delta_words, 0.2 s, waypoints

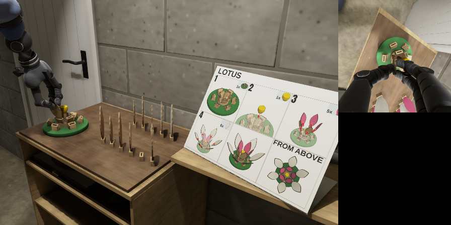R -443 366 983, 12 92 37, 22 -39 90, 0, tips 0 -12 176, 15 11 178, -15 9 178. Base. Camera 511, 0 38 93, 100 -1 0

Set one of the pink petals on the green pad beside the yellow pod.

R right 0 open 3t500498500i500503500m500503500 B500500500
